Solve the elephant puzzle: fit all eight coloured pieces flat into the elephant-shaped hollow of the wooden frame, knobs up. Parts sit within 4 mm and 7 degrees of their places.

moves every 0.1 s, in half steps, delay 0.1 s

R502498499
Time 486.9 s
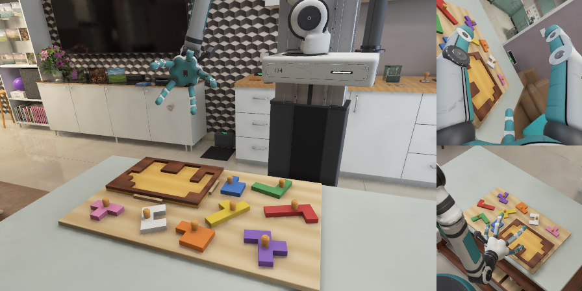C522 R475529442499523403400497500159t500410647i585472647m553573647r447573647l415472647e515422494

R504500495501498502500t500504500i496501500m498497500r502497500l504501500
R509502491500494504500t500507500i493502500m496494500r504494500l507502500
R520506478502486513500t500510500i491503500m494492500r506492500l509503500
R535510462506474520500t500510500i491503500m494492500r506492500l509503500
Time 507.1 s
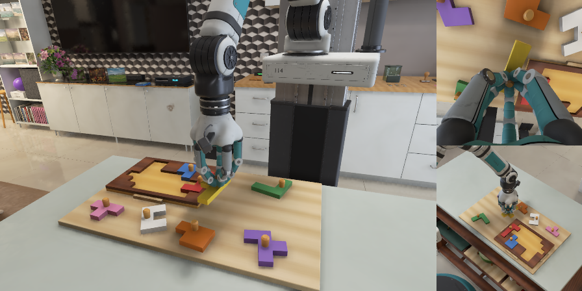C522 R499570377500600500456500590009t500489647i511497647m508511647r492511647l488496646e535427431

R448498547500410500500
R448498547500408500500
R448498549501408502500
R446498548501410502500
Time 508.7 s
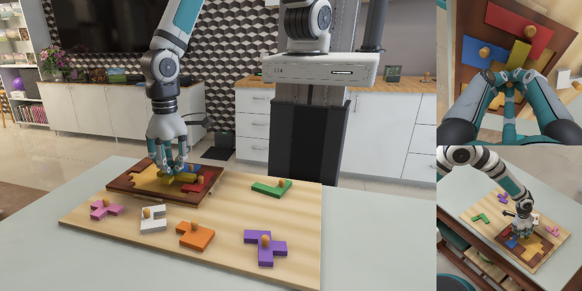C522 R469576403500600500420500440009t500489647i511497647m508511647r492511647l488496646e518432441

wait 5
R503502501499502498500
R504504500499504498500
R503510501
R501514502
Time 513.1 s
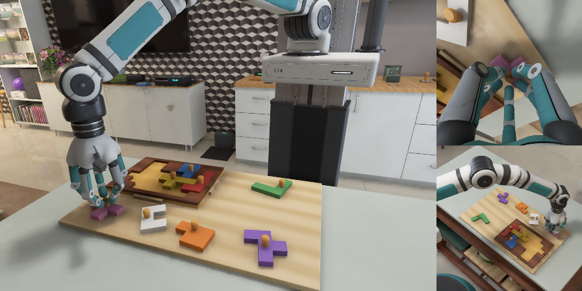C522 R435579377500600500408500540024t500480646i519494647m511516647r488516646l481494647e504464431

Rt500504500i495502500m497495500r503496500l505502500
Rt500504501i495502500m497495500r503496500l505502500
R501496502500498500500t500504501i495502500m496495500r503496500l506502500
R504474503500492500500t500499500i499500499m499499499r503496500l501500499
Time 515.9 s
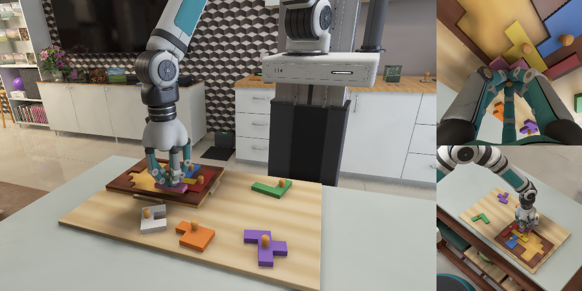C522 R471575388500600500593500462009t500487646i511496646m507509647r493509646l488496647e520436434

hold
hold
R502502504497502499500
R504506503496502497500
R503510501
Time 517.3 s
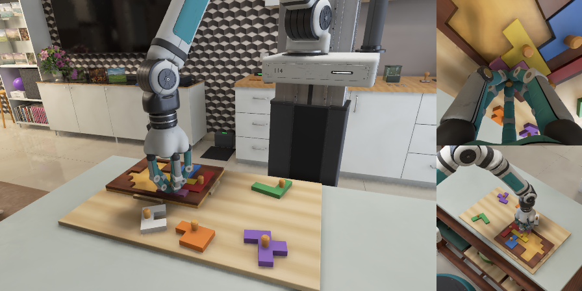C522 R471580388502600499593498462009t500487646i511496646m507509647r493509646l488496647e518438433

R501500502i501500500m500501500r500501500l499500500
R501502502m500501500
Rt500500499i501500499m500501499r500501499l499500499
Rt500499499m501501499
Rt500495500i505498500m503505500r497504500l495498500
R501496502t500491500i510497500m507510500r495508500l490497500
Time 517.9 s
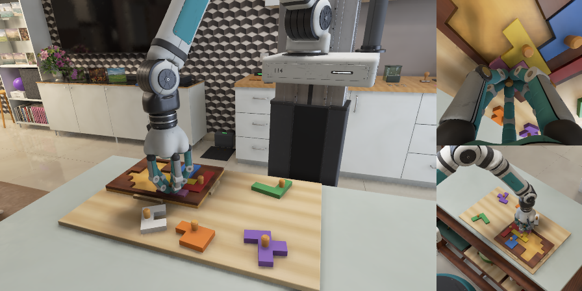C522 R471580388502600499593498462013t500484646i513495646m508510647r492511646l486495646e518438433

R501476502t500488501i515495500m510514500r493510501l485495500
R505456502t500489500i513496500r493509500
R524452503500498500500t500495500i507498500m504506500l494498500
R552464505500496500500t500503500i499501500m499498500r502498500l502501500
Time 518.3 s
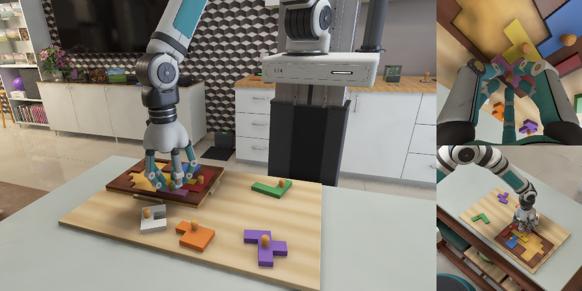C522 R471575388501600498593498462038t500472646i526491646m516522646r485520646l474491646e520435435

R589478507500492500500i494502500r502497500
R618490507500490500500t500504500i492503500m497497500r503497500l504501500
R632496509501490502500t500505500i496501500m497497500r503497500l504501500
R635498510501490502500i496501500m497497500l504501500
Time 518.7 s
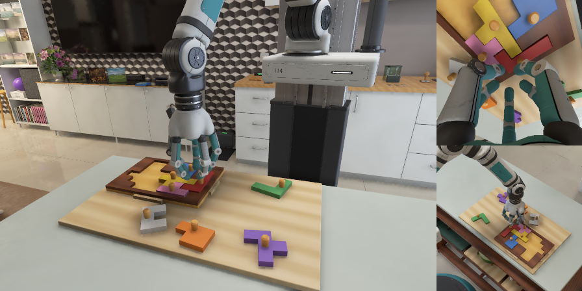C522 R489570390501600499594498467034t500475646i523492646m516521646r486519646l476492646e530426436

R634500508500490500500t500503500m498496500r501498500l504501500
R632504509500490500500t500502499i496501499m498497499r502497499l503501499
R631514510502490499500t500506497i491503496m495493496r505492496l508503496
R621522508502490499500t500499500i501500500m500501500r499500500l499500500
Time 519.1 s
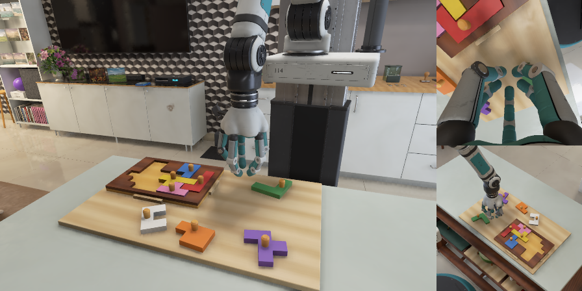C522 R514571391500600499596500473027t500479646i520493646m513518646r488517646l479493646e544419435

R587522507t500502499i497501498m497497498r502497498l504501498
R550518506499496498500t500505498i493502496m495493496r505494496l508503496
R520510503t500510495i487504493m492488493r508489493l513504493
hold
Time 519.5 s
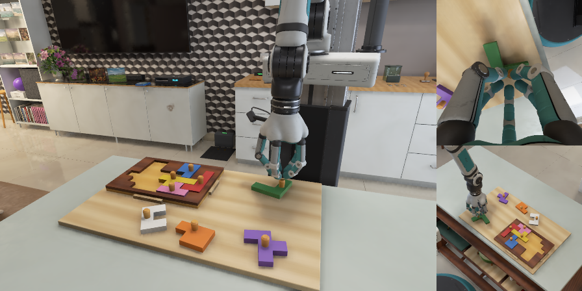C522 R538575393499600500598501479016t500483644i514495643m509513643r491512644l485495643e552419431

Rt500493504i509497505m505507505r494508505l491498505
hold
Ri509498505
hold
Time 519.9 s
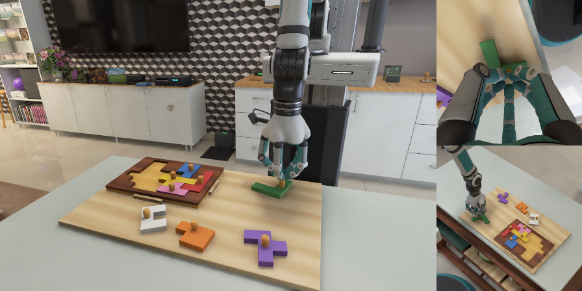C522 R538576393500600500598500480014t500484645i513495643m509511644r492511644l486495643e552419431

Rl499499501
hold
hold
R498512501
R498524501t500502500i498501500m499499500r501499500l502501500
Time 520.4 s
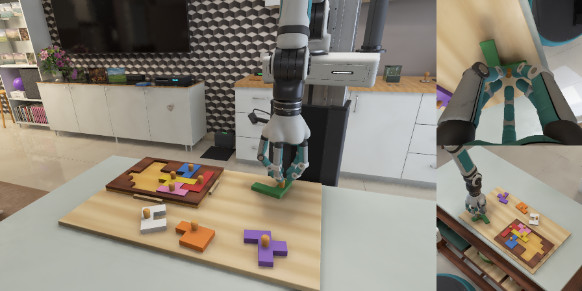C522 R538576393500600500598500480025t500479647i519494647m512516646r488516647l480494647e552419431

R498528501t500505500i495502500m497496500r503496500l505502500
R499520503t500505500
R499510503t500506500i495501500m497496500r503496500l505502500
Rt500505500i495501500m497496500r503496500l505502500
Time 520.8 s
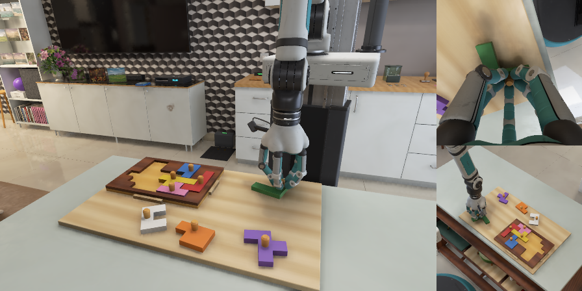C522 R538582392500600500598500480017t500484647i515495647m509513647r490513647l484495647e551423427

R499498503t500505500i495502500m497496500r503496500l505502500
R497492504500502500500t500501500i494502500m500499500r504495500l506502500
R489466505500510500500t500504497i494502496m497495496r504495496l506501496
R474436506500524500500t500509494i488504491m492489492r508490492l513504491
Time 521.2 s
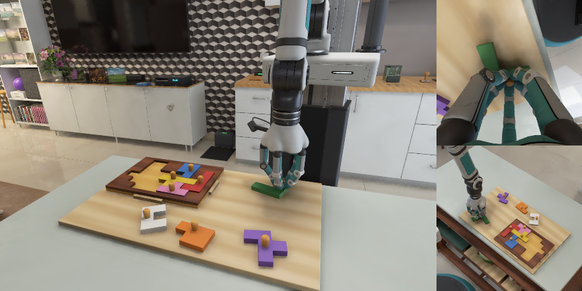C522 R538581392500600500598500479012t500487648i512496648m508512648r492511648l487496648e551423427

R448430513500552500500t500514492i482506486m488484488r511485487l518506487
R424444518500576500500t500513492i481506487l518506488
R411468519500588500500i482506488
R408486518500594500500
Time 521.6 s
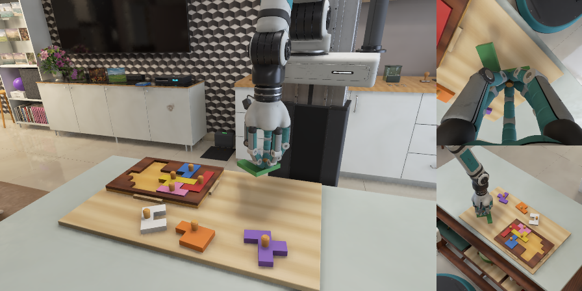C522 R528568395500600500584500446009t500488646i511496646m508510646r493510646l488497647e549416437

R406496519500596500500t500512493l518505488
R406498519500594500500
R407498520500594500500
R407498520500596500500
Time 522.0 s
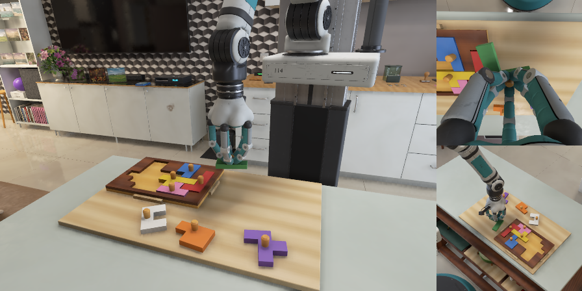C522 R507567398500600500529499404009t500488646i511497646m508510646r493510646l488497647e540417441

R407498520501596502500
R407498520501594502500
R407498520500594500500
R406498519500596500500
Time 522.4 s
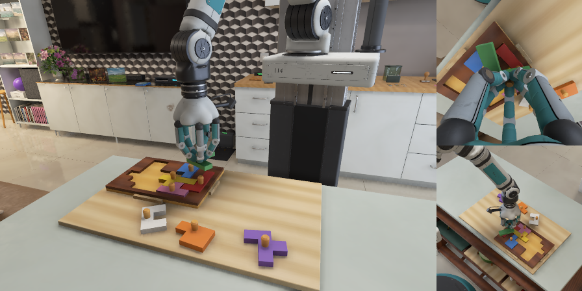C522 R485567402500600500451500413009t500488646i511497646m508510646r493510646l488497646e530421443

R406500519500596500500
R411506519501594502500
R420520518501584502500
R433534514499570503500
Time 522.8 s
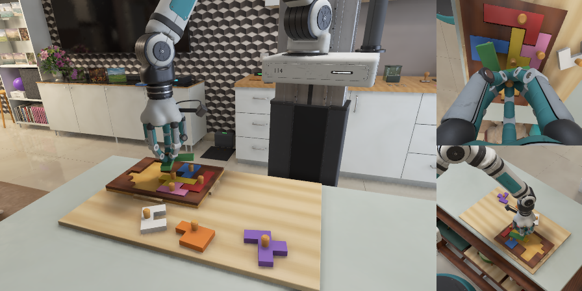C522 R467567405501600500409500458009t500488646i511497646m508510646r493510646l488497646e520427445

R460536509498544501500
R482530505500520500500
R496516502
hold
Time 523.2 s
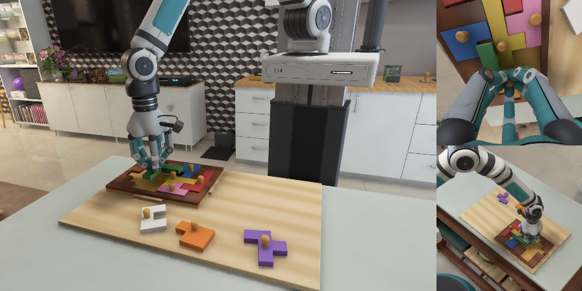C522 R457575407501600500400501493009t500488646i511497646m508510646r493510646l488497646e513435444

hold
hold
Ri482505488r511485488
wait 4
R503498501m488486488
hold
hold
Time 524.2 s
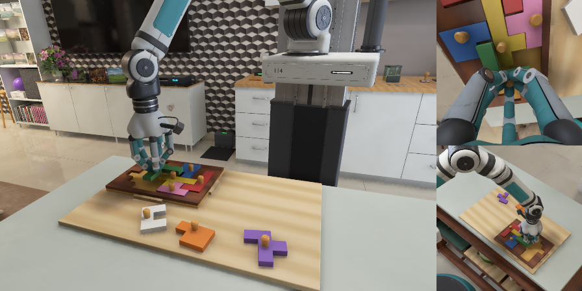C522 R457576407500600500400500492009t500488646i511496646m508510646r493510646l488496646e513436444

hold
R503500501502500499500
R503504501504498498500
R501510502
R501516502
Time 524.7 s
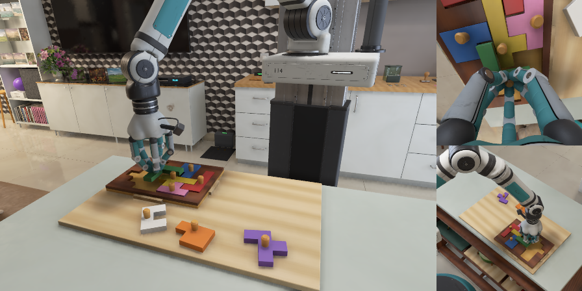C522 R457576407501600501400501492009t500488646i511496646m508510646r493510646l488496646e512436443

R501514502
R503510501
hold
hold
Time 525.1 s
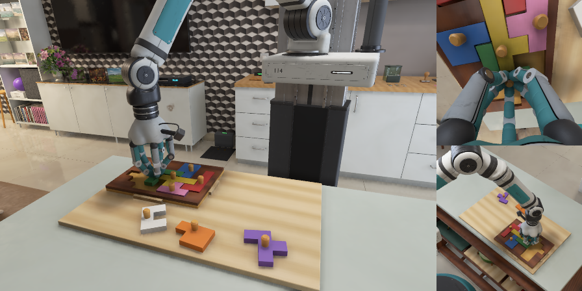C522 R457580407501600502400501491009t500488646i511496646m508510646r493510646l488496646e511438442

R501498502
Ri482504489m488487490
Rt500509495i486503492m491490492r508488491l514504491
R501500502t500503499i495501498m497496498r503496498l505501498
R501502502t500499500i501500500m501500500r500501500l499500500
hold
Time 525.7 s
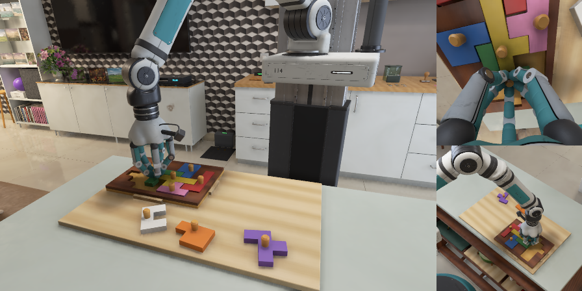C522 R457580407501600502400501491010t500487647i512496647m508511647r492511647l488496647e511439442

Rt500500499m500501499r500501499
Rt500499499i501500499m500501499r500501499l499500499
Rt500497500i503499500m501502500r498502500l497499500
Rt500493500i508498500m504506500r496506500l493497500
R501496502t500490500i512496500m507510500r493509500l488496500
R501482502t500487500i516495500m509513500r493509500l486495500
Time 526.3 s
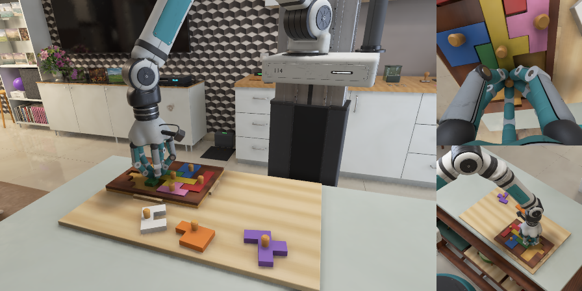C522 R457580407501600502400501491015t500485646i514495646m509512646r491513646l485496646e511439442

R503466501i511496500m506508500r495507500l491497500
R506462495i505498501m502503501
R513470482t500502501i499500501r501499501l502500501
R531484451500502500500t500504501i494502501m497496501r502497501l504501501
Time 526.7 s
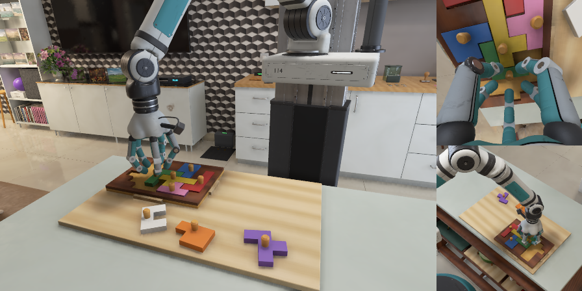C522 R458575407501600502400501491042t500471646i529491646m517524646r484523646l472491646e513435443

R549492419500504500500t500505500i495502500r503496500l505502500
R562498397498506501500t500506500i495502500m497496500r503495500l506502500
R565498389498506501500i495502500m497495500r503496500
R566498388498504501500t500504498i494502497m496495497r503495497l506502497
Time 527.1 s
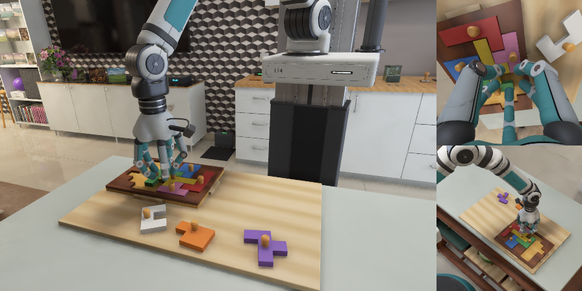C522 R467573391501600501400501494033t500476647i524492647m515520647r486519647l477493647e519435436

R566500388498504501500t500501500i498500500m499499500r501499500l502501500
R566506392498504501500i499500500m499499500l501500500
R561510399497504499500
R544510428497504499500
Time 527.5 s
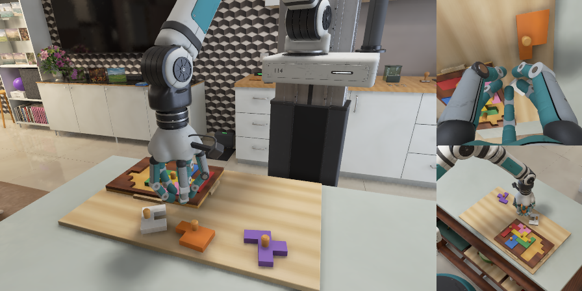C522 R481573366500600501400500497026t500479647i520493646m512517646r488516646l481494647e527440424

R524508459
R510504484
hold
hold
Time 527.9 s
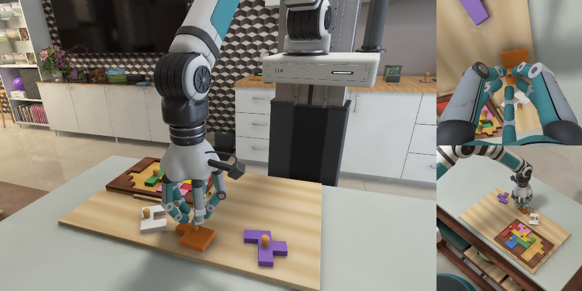C522 R488576355500600501400500499026t500479647i520494646m512516646r488517647l481494647e530444418

R498496501498500501500
hold
R499500503
R497514504
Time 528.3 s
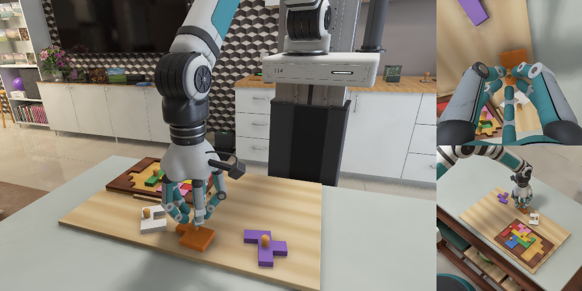C522 R488575355499600500400499499026t500479647i520494646m512516646r488517647l481494647e530444419

R497526504t500503500i499500500m499499500r502498500l502501500
R496526502t500506500i496501500m497496500r503495500l505502500
R499520503r504495500
R501510502t500506499i495502500m497496500r504495499l505502500
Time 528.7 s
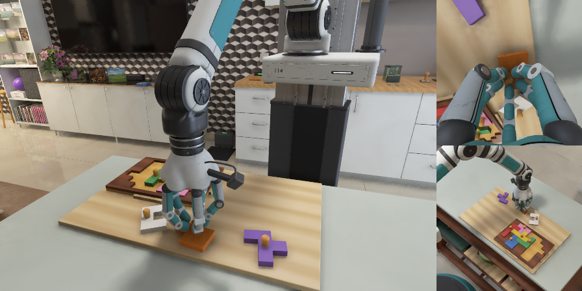C522 R487580355500600500400500499022t500482647i519494647m511515647r489515647l482494647e529447417

R501502502t500506500i495502500m497496500r504495499l505502500
Rt500505500i495502500m497496500r503495500l505502500
R498492505t500500499i495502500m500499500r500499500
R492466515500492500500t500503498i498501499m498497498r502497498l503501498
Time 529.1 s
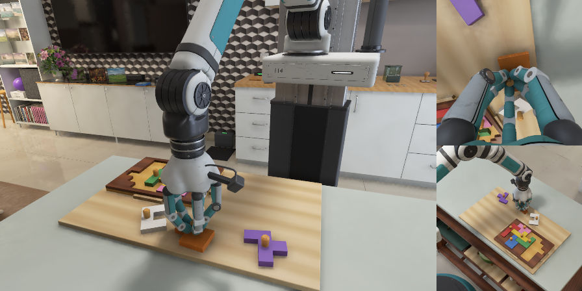C522 R487581355499600500400499499012t500487648i514496647m508512648r492511648l487496648e528448417

R482436531500478500500t500509495i492503494m494492494r506491493l510503494
R466428565500456500500t500513493i485505490m490486490r510485489l516505490
R450444595500436500500t500515492i482505488m488483488r512483487l519506488
R440468611500426500500m488484488
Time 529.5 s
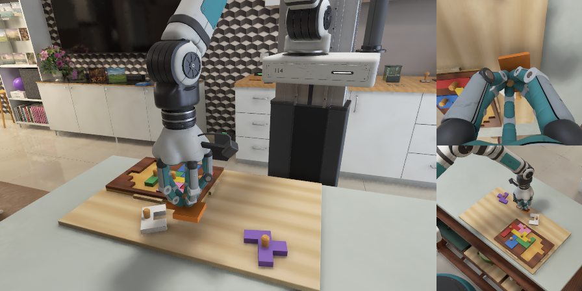C522 R482570365499600499403499476010t500488647i512496646m508511647r493510647l489497647e528439423

R437486615502422499500
R437496615502420499500
R437498615501420502500
R439498614501420502500
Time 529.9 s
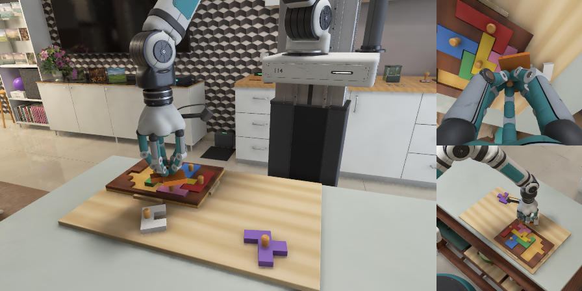C522 R468567389500600499432499426009t500489647i512496646m508511647r493510647l489497647e522432436

R439498614503420501500
R439502614503420501500
R441508609501424502500
R454522586501440502500
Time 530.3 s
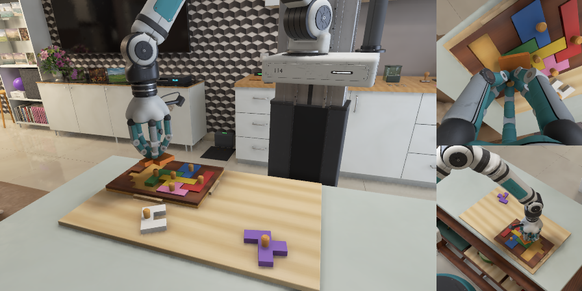C522 R456567410500600499478499402009t500489647i512496646m508511647r493510647l489497647e516430448

R471538557501458502500
R485542528503478501500
R496534509
R503518501
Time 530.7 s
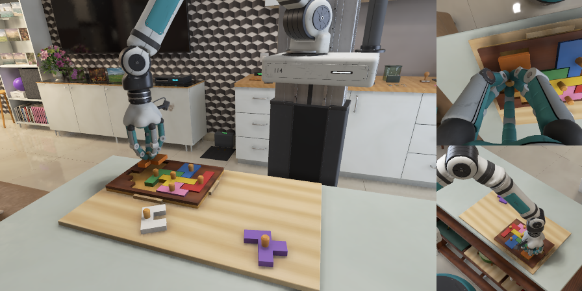C522 R449575424500600500511500401009t500489647i512496646m508511647r493510647l489497647e509434453

R504504500498500501500
hold
hold
hold
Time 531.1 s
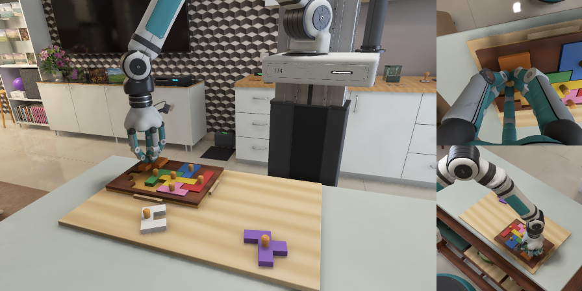C522 R449577424500600499511499401009t500489647i512496646m508511647r493510647l489497647e508435452

R503500501503502501500
R503502501504502500500
R502504499504502498500
R502506499
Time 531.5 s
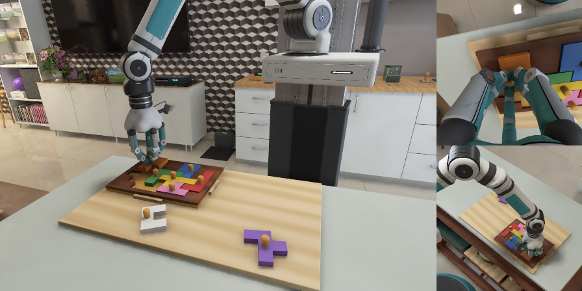C522 R449577424500600501510501401009t500489647i512496646m508511647r493510647l489497647e508436452

R501508502
R502510504
hold
hold
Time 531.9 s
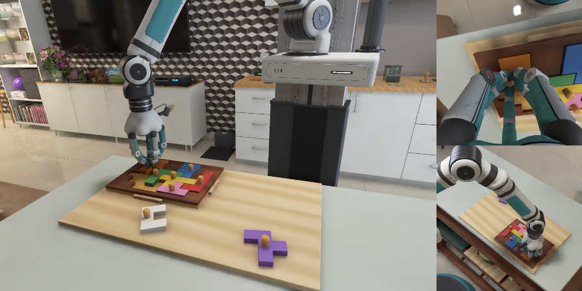C522 R449580424500600502510502401009t500489647i512496646m508511647r493510647l489497647e507437451

hold
R503500501t500510494i487504492m490488491r509488491l514504491
Rt500504498i495501497m497496497r503496497l505501497
Rt500499500i501500500m501500500r500501500l499500500
hold
Rt500499500i501500500m500501500r500501500
R501500502m500501500l500500499
Rt500497499i503499499m501503499r498502499l498499499
R501498502t500493499i507497499m504506499r496506499l493497499
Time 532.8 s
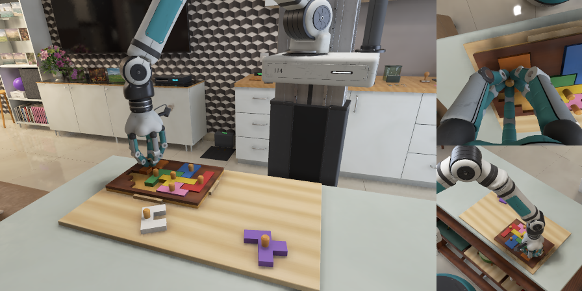C522 R449580424500600502510502401013t500486647i514496647m509512647r492512647l487496647e507438451

R503482501t500490499i509496500m506509499r493509499l490496500
R503466501t500490500i511496501m507509500r493509500l489496500
R508464494t500491500i510497501m506507501r494507501l491497501
R516472483500496500500t500502501i499501501m500499501r500499501l502501501
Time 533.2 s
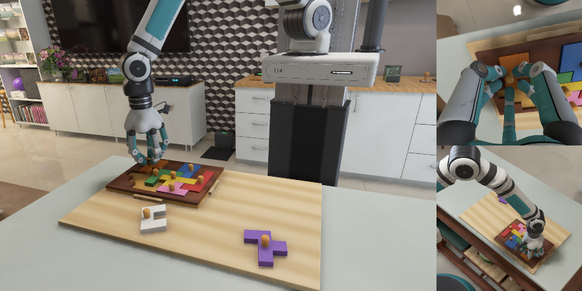C522 R449576424500600502510502401032t500477646i522493646m514520646r486519646l478493646e508435452

R542484454500490500500t500505500l504501500
R567492425500486500500m497496500r503496500l505502500
R583496406500482500500t500501499l501500499
R591498400500480500500t500504498i494502497m496495497r504495497l506502497
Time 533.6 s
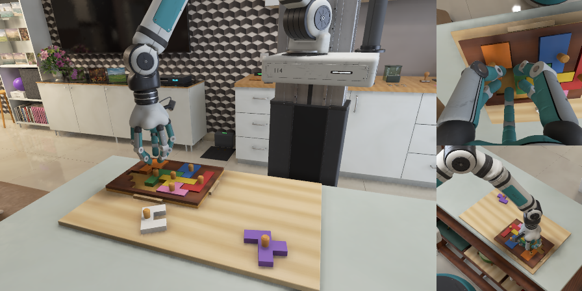C522 R457573415500600502516502401031t500478647i522493647m515520647r486519647l479493647e514432447

R591498397497480499500t500501500i498500499m499499500r501499500l501500500
R591498397497482499500i497501499m499499499r501499499l501500500
R591498397499482498500t500504498i492502497m495494497r504494497l506502497
R591500397499480498500t500510495i486505492m491488492r509488492l514505492
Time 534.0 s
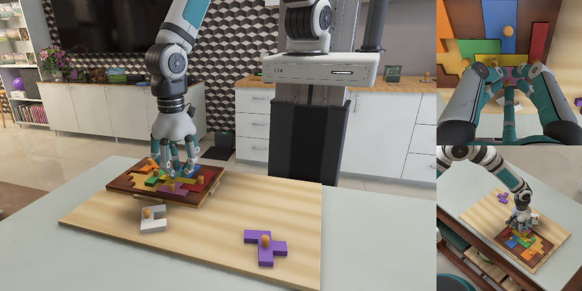C522 R474573395500600501529501404025t500480646i519494646m513517646r488516646l481494646e524431436

R590500398497480499500i486504493m491488493r509488493l514505493
R590498398497480499500t500494503i507498504m504506504r496506504l493498504
R590500398497480499500t500492504m506507506
R591502400497480499500t500494503
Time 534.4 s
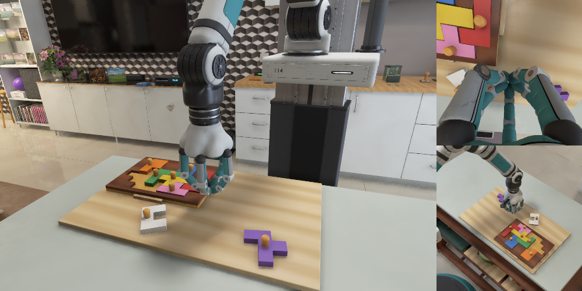C522 R497573370500600501544501410010t500485643i510496642m507510642r493510642l490496642e534433425

R589506401499480498500
R582510409499482498500
R559510434497488499500m500501500
R533508463497492499500
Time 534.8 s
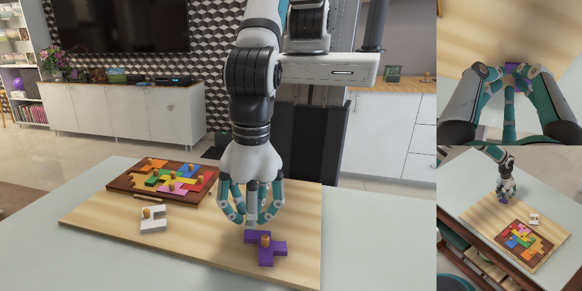C522 R514574351500600501555501417025t500479646i518494646m512516647r488516646l481494646e544439414

R511502486
R504500498
hold
R499498503
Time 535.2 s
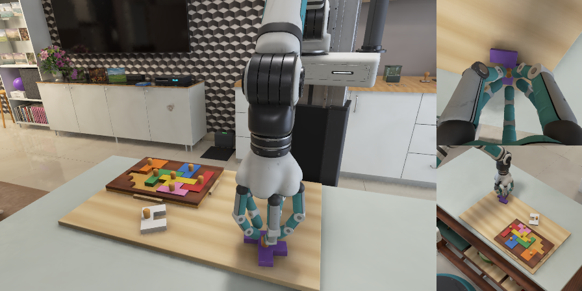C522 R520576343500600500559500420026t500479646i519494646m512517647r488517646l481494646e546442412

hold
hold
R497498504
R496498505
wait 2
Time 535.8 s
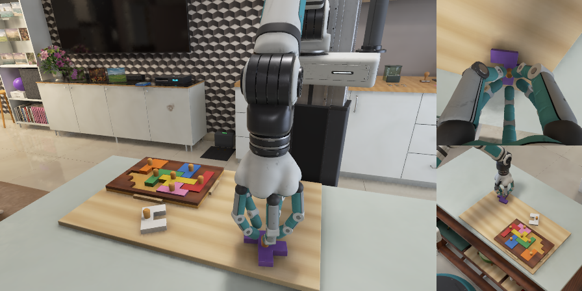C522 R520576343500600500559500420026t500479646i519494646m512517647r488517646l481494646e546442412

hold
R501510502
R502524504t500501500i499500500m499498500r501499500l501500500
R502526504t500505500i496501500m497496500r502496500l504501500
R499520503i495501500m497496500
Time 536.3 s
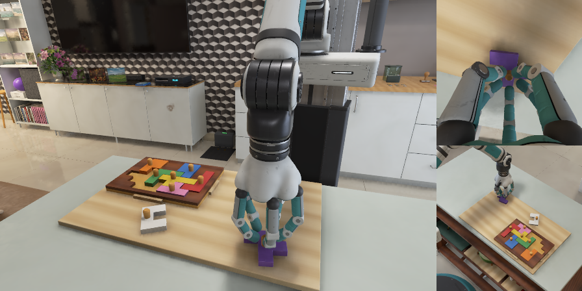C522 R520579343500600500559500420025t500480646i519494646m512516647r488517646l481494646e545443411

R499510503t500505500i495501500m497495500r503496500l505501500
Rt500505500i495502500m497495500r503496500l505502500
Rt500505500i495502500m496495500r503496500l505502500
R497492504500502500500t500505500i495502500m496495499r503496500l505502500
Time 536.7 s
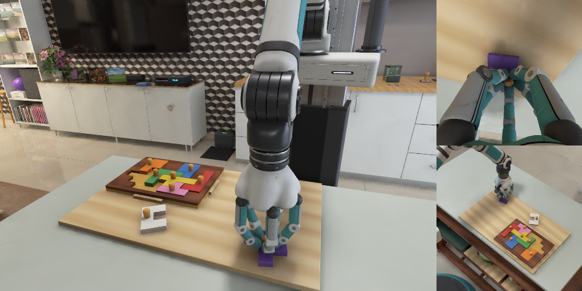C522 R520582343500600500559500420014t500486647i514495647m509511647r491512647l486495647e545445410

R488464513500508500500t500503498i495501497m496496496r503496497l505501497
R473434527500518500500t500507495i489504493m493489492r507490493l511504493
R444428553498538501500t500512492i483506488m489484487r511485488l517506488
R416444578500556500500t500513492i482506488r511485488l518506488
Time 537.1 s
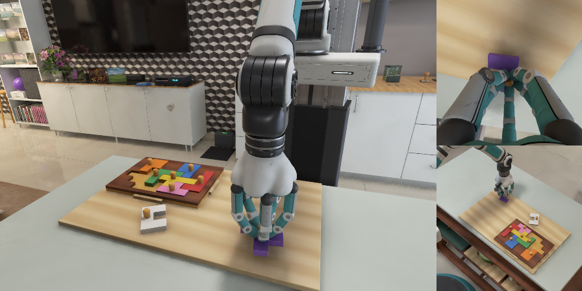C522 R518575346500600500554500416010t500487647i512496647m507510647r492511647l487496647e544440414

R403468592500566500500m489484488
R400486594500570500500t500512493
R400494596502572499500r510486489
R399496596502570499500l517506489
